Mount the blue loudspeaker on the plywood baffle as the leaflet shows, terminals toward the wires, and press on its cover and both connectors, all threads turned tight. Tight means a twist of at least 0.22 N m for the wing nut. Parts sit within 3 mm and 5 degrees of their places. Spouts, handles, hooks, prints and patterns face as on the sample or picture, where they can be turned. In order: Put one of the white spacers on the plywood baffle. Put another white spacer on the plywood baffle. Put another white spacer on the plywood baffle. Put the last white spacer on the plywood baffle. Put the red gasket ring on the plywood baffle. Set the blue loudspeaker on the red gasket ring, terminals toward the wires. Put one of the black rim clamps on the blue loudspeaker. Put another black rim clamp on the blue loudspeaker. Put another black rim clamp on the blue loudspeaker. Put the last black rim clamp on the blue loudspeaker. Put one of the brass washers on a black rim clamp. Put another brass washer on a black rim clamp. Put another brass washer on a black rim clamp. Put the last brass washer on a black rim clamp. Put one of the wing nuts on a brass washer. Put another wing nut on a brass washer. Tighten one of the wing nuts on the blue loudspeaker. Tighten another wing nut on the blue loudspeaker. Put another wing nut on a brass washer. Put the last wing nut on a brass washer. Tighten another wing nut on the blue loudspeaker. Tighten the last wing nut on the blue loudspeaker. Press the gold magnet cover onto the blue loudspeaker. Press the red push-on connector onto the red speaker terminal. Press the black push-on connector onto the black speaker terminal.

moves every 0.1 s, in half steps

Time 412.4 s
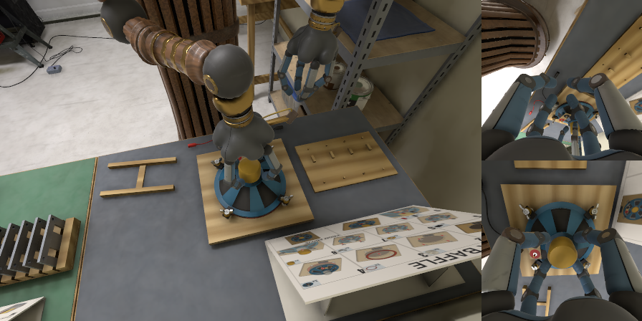C556 R501627330512599498448505415070t500456678i545500679m500545678r455500679e422570406 L538618391488599488599512499035t500528679i527500679m500473679r473500679e507569493

R497460503499498502500t500502500i498500500m500498500r502500500
R489454509496480505500t500507500i492500500m500493500r507500500
R480456517495462511500t500511500i488500500m500489500r512500500
R474472523493450515500t500511500i488500500m500489500r512500500
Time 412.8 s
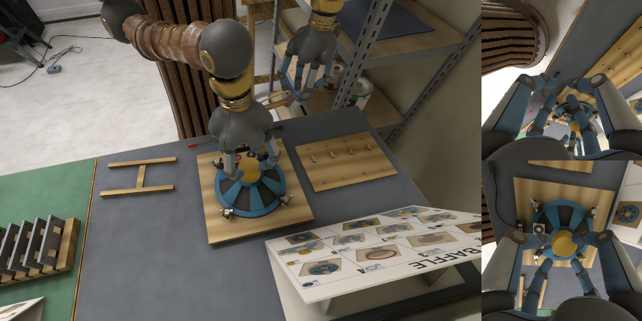C556 R499618331508600497462500408058t500462679i539500679m500540679r461500679e422570406 L538618391488599488599512499035t500528679i527500679m500473679r473500679e507569493

R471486527493440517500t500510500i489500500m500489500r511500500
R469494528495438517500t500504500i494500500m500496500r505500500
R467494527497438518500t500503500i496500500m500495500r504500500
R467496527500438521500t500503499i494500497m500496498r505500498
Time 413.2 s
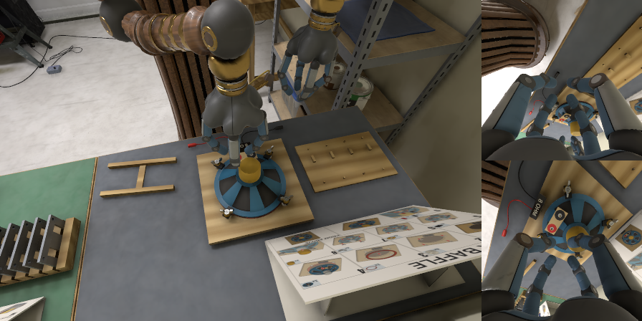C556 R492616337498600494508494401041t500471679i529500679m500531679r470500679e419571410 L538618391488599488599512499035t500528679i527500679m500473679r473500679e507569493

R469494526500438521500t500510495i484500492m500485493r516500492
R469494528499438518500t500501500i498500499m500499500r502500499
R468496530499438516500t500505498i491500497m500491497r509500497
R469498528499440518500t500509495i486500493m500486493r514500493
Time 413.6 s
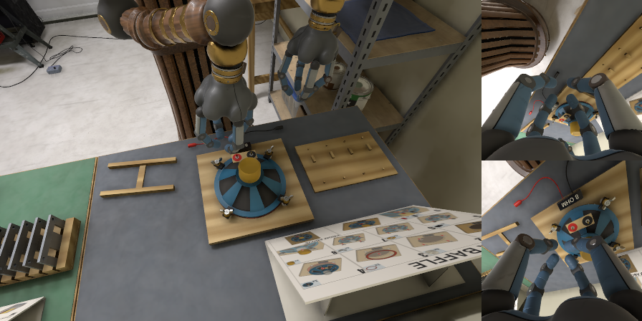C556 R485615343488599489555497416028t500476677i521500676m500523676r479500676e415572415 L538618391488599488599512499035t500528679i527500679m500473679r473500679e507569493

R469500528499440518500t500496502i507500503m500504503r494500503
R469500528501440519500m500510505
R467502527502440521500t500491505
R469502528503440524500
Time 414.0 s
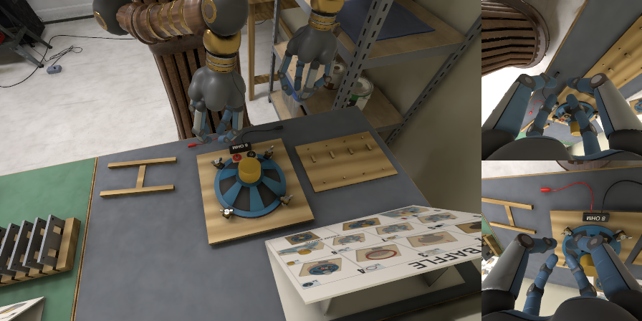C556 R477615349480596481587508451034t500473678i526500678m500526678r475500678e409572421 L538618391488599488599512499035t500528679i527500679m500473679r473500679e507569493

R469504528505440525500
R469506528505442525500
R469506528507442525500
R467506527508442528500
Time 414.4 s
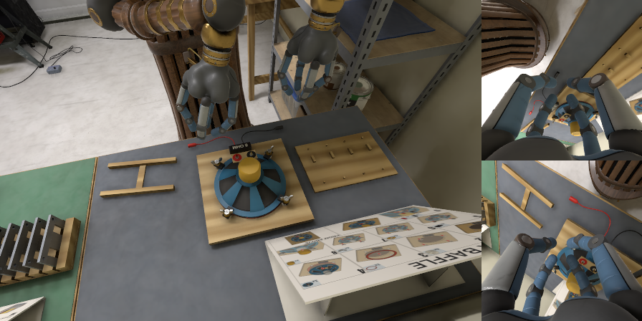C556 R470616354473593475596527495036t500472679i527500679m500527679r473500678e403572427 L538618391488599488599512499035t500528679i527500679m500473679r473500679e507569493

R467508527510444530500
R469510528512446531500
R469510528512446531500
R469512528514446531500
